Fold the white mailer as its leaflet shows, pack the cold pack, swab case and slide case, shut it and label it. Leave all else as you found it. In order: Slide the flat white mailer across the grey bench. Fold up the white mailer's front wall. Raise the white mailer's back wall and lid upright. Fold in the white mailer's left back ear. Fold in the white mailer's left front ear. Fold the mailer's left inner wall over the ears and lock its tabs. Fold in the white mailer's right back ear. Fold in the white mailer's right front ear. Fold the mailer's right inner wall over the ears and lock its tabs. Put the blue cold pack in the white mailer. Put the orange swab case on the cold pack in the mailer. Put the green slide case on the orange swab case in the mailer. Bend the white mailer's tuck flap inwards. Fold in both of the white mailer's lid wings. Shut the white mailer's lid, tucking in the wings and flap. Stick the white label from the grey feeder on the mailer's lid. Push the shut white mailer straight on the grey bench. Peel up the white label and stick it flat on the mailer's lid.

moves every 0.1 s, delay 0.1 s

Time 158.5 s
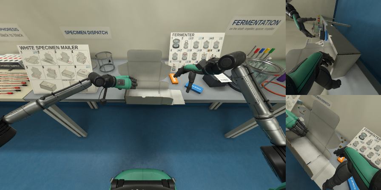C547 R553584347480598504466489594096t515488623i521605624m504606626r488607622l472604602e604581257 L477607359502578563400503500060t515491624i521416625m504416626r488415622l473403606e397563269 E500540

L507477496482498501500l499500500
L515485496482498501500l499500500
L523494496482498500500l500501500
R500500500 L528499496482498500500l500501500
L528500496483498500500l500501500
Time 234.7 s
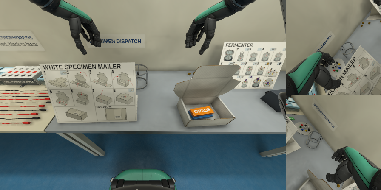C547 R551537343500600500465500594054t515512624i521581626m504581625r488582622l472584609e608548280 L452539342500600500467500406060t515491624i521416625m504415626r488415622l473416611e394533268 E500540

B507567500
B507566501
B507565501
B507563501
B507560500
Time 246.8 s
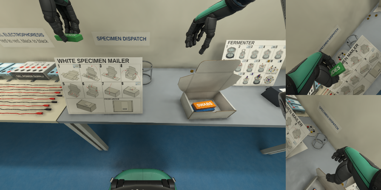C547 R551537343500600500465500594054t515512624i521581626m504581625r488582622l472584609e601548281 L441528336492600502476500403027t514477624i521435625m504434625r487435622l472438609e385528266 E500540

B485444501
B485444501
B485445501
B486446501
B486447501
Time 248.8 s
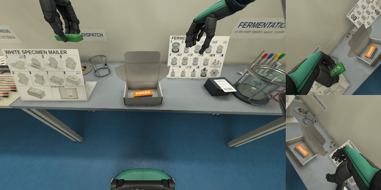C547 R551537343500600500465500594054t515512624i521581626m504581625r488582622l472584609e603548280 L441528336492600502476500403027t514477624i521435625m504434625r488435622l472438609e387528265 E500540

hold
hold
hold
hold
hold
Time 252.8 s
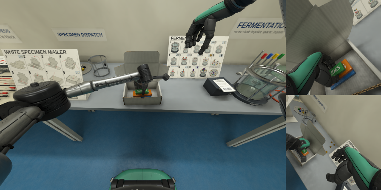C547 R551538344500600501465499594052t515513624i521580626m504581625r488580622l472582609e604549280 L501610354491600499509500400028t515478624i521434625m504434625r488435622l472438609e430556291 E500540

R501521512508498504500t500508499i500495499m500497500r500499500l500499500 L500498500t500501500i500498500m500498500r500498500l500498500
R502530516510497505500t500497500i500501500m500499500 L500494500t500501500i500497500m500497500r500497500l500497500
R503536520512496506500t500497500i500501500 L500489499t500502500i500497500m500497500r500497500l500496500e498493502
R503540522514496507500 L500481499t500506500i500492500m500492500r500491500l501490500e497489503
R502542523515496507500 L500472498t500503500l500486500e498487503
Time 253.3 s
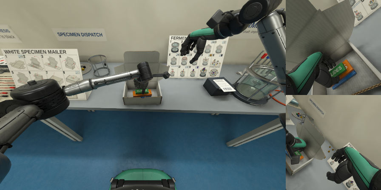C548 R552553353490598518460480589046t515517624i521578625m504578625r488579622l473580609e608559272 L500606354491600499509500400035t515481625i521431625m504431625r488431622l472434610e430555291 E500540

R503542523515496507500 L500466498m500495500r500494500
R503541523515496507500 L500463497501500500500m500498500
R502542523514496507500 L500459494502501499500
R502542523514496507500 L499454491504502498500
R502540521514496507500 L499450488506502498500e490480500
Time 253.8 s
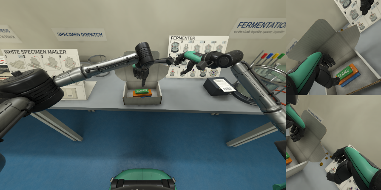C547 R552575367475588541458452577047t515516624i521578625m504578625r488579622l473580609e610573259 L501586352492600502508502400044t515483625i521424625m504424626r488424622l472421610e428548293 E500540

R502535519512497506500 L499449485507502498500e490479499
R502526515509498504500 L500448484508502498500e491480499
R501518510507499503500 L499449487508502497500e493481499
R501510505 L500450496507504498500e495481499
L500451508507506499500
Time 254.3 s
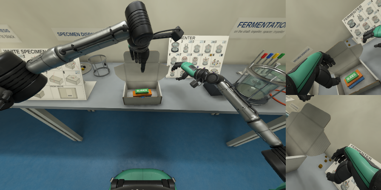C548 R553590376466577554459436565047t515516624i521578625m504578625r488579622l473580609e605581256 L501558346497599517505517402044t515483625i521424625m504424626r488424622l472421610e423537292 E500540

L501460525507507500500
L502471537506507501500
L502488539505507502500
L502502533504506501500
L501514520503503500500
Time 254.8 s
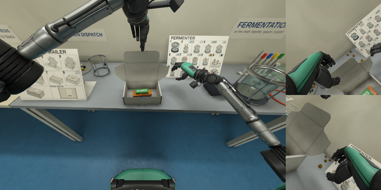C548 R553590376466577554459436565047t515516624i521578625m504578625r488579622l473580609e605582256 L501543362498596527492527404044t515483625i521424625m504424626r488424622l472421610e425530293 E500540

L500518508e496507499
R500499500501500500500 L500513501
hold
hold
hold
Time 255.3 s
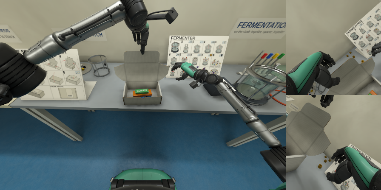C547 R553590376466576555459435565047t515516624i521578625m504578625r488579622l473580609e605582256 L502548366499596529490529405044t515483625i521424625m504424626r488424622l472421610e425533293 E500540

L500509504498500500500t500494500i500505500m500505500r500505500l500504500
L500517507497500500500
L500519507497500500500t500494500i500505500m500505500r500505500l500504500
L500517507497500500500t500495500i500505500m500506500r500505500l500504500
L501510504t500495500i500505500m500505500r500505500l500504500
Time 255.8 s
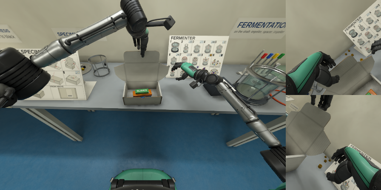C548 R553590376466576555459436565047t515516624i521578625m504578625r488579622l473580609e605582256 L501555368499597525490525404032t515477625i521430625m504430626r488429622l472425610e426535293 E500540

Lt500495500i500505500m500506500r500505500l500505500
L500499499t500495500i500505500m500506500r500505500l500505500
Lt500495500i500505500m500506500r500505500l501506500
Lt500495500i500506500m500506500r500505500l501506500
Lt500495500i500506500m500506500r500505500l500506500
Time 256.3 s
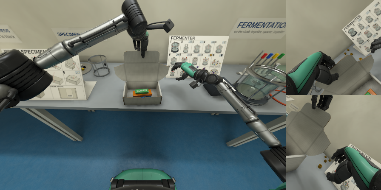C547 R553590376466576555459435565047t515516624i521578625m504578625r488579622l473580609e605582256 L502557369499597524490524403015t515469625i521438626m504439626r488437622l472434610e426536293 E500540

Lt500495500i500506500m500506500r500506500l500506500
Lt500495500i500506500m500506500r500506500l500506500
Lt500495500i500507500m500506500r500506500l500506500
Lt500495499r500505500l500506500
Lt500498499m500502499r500505500l500506500
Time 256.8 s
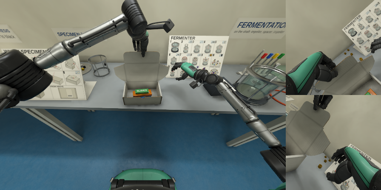C547 R553590376466576555459435565047t515516624i521578625m504578625r488579622l473580609e605582256 L502557369499597524490524403001t515462625i521446627m504448626r488446622l472443610e426536293 E500540

L500500499501500500500t501490496i500507497m500503498r500506500l500507499
L500501497505500500500t502481493i499511495m500505497
L500501494510500500500t502476490i499513494m501506497
L500501491514499501500r501505497
L500502489517499501500r501506497l501501500
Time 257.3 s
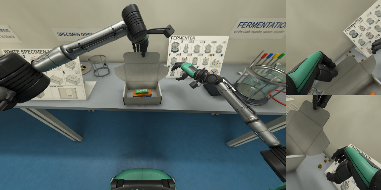C548 R553590376466576555459436565047t515516624i521578625m504578625r488579622l473580609e605582256 L502557367499594534490534406000t515461624i521448626m504449625r487451623l472451609e424538292 E500540

L500503489519500500500e486507494
L500505489519500500500r501505497
L500506489519499501500
L500507490519499501500
R500500500 L500509492519499500500
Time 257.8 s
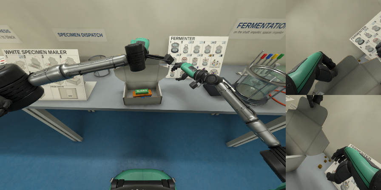C547 R553590376466576555459435565047t515516624i521578625m504578625r488579622l473580609e605582256 L502558362497577564489564424000t516461624i522447626m505449626r487451622l472450610e418543290 E500540

L500510493519499500500l502503499
L500511493519499501500e499513498
L499513494519499501500e501512498
L499513495519499500500e502514498
L499513496519499500500e505515499
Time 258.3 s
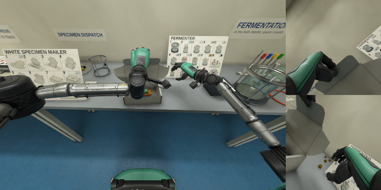C547 R553590376466576555459435565047t515516624i521578625m504578625r488579622l473580609e605582256 L502561358496549587488586451000t516460624i522447626m505449626r487450622l472449610e416549288 E500540

L499514497520499500500e507515499
L499514497520499500500e508514500
L499514497519499500500t501479491i498514494l502504498e510513500
L498514498519499500500e511514500
L498513499519499500500e513513501
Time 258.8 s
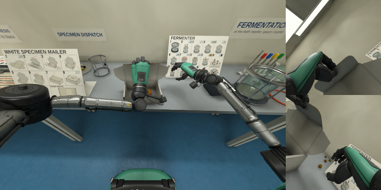C547 R553590376466576555459435565047t515516624i521578625m504578625r488579622l473580609e605582256 L502565355496515599486598485000t516460624i521447626m505449626r487451622l472450609e420556288 E500540

L498513500518500500500e515513501
L499511501516500500500e514511501
L499508501513500499500e513508500
L498506501507500499500
L498502501503499499500
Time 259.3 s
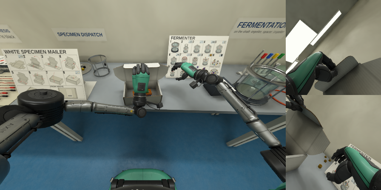C547 R553590376466576555459435565047t515516624i521578625m504578625r488579622l473580609e605582256 L503569354497486599485598513000t516461624i521447626m505449626r487451622l472450609e426562288 E500540

hold
hold
L499502501499501491500t501484494i499510496m500504498r501504498l502502499
L499505500498501485500t500495498i500503499m500501499r500502499l501501500
L499509500497500489500t501500500i500499500m500499500r500500499l500500499
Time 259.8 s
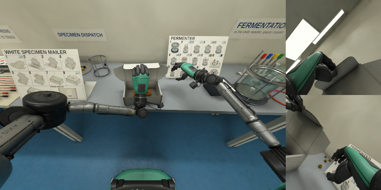C547 R553590376466576555459435565047t515516624i521578625m504578625r488579622l473580609e605582256 L502570354496487599493599513000t515462624i520448625m505449626r487450622l472449610e428564288 E500540

L499513501495499495500t500500499i500497500m500499500r500499500l500499500
L499515503494499498500t500500499i500497500m500498500
L499515504493498499500t500501500i500497500m500498500r501499499l500498500
L499515505492498499500t500505500i500493500m500494499r501495500l500493500
L499515505491499499500t500511500i500487499m500490498r501487498l499485500e501502500
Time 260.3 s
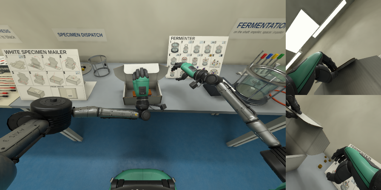C547 R553590376466576555459435565047t515516624i521578625m504578625r488579622l473580609e605582256 L502577354493497600500600503005t515464624i521443626m505444626r487445623l472447609e430568287 E500540

L499515506490499499500t500515500i500481498m500484498r501482499l499483500
L499514507490499499500t500517501i500478498m500481498r501481497l500485500
L499514507490499499500i500482498m500482497r501486497l500488500
L499514507490500500500t500506500i500493500m499489498r501487497l501491500
L499513505i500502501
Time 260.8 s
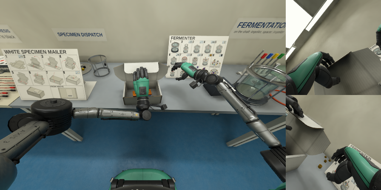C547 R553590376466576555459435565047t515516624i521578625m504578625r488579622l473580609e605582256 L502584357492513599501599487054t515484625i521415623m505415623r488418620l472424610e430569286 E500540

L499512504i500507502m499501501r500495499
L499509503i500510502m500503501r499505502
L499506501498500500500i500512501m500505501r499508503
L498499494497500500500i500512500m500507501r499508502
L496493488496501500500i500511499m500507501
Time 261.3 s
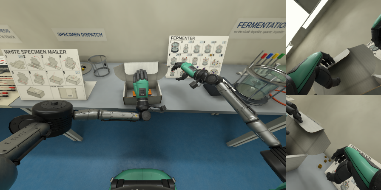C547 R553590376466576555459435565047t515516624i521578625m504578625r488579622l473580609e605582256 L502588357493517598501598483052t515485624i521418626m504416624r488419621l473420610e430571285 E500540

L494487483494502500500i500509499m500505501e480490499
L492484480493503500500e477487499
L490483478492504500500i500503500e474487496
L488485478491504500500i500501500e472488493
L481488483488504500500i500496500e467485490
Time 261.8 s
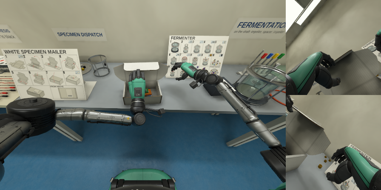C547 R553590376466576555459435565047t515516624i521578625m504578625r488579622l473580609e605582256 L498581347498530595500595470044t515484624i521428625m504422625r487421621l473420610e419566284 E500540

L474493489484504501500i500495500e462482486
L471496492482504501500i500495500e460480481
L470498492482505501500e461479477
L470498493483505501500e463477475
L470499493482504502500e465477473
